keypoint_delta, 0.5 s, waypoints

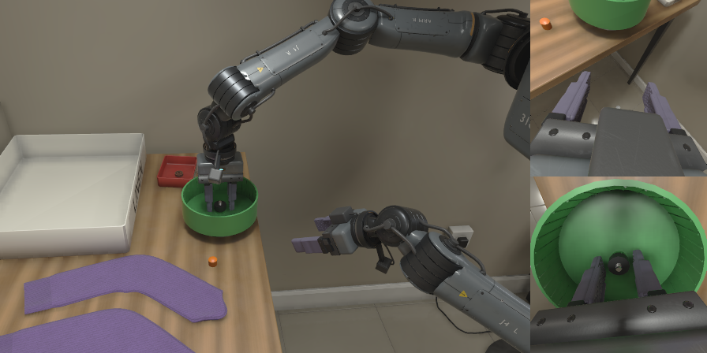R -69 601 778, 1 100 -1, -98 0 -17, 39. L 126 593 675, -65 57 51, 61 0 79, 75. Base. Camera 649, 3 56 83, 100 -5 0

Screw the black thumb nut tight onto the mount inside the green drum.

R501505498462501498534500510 L500500500497500497503500504 B500500500
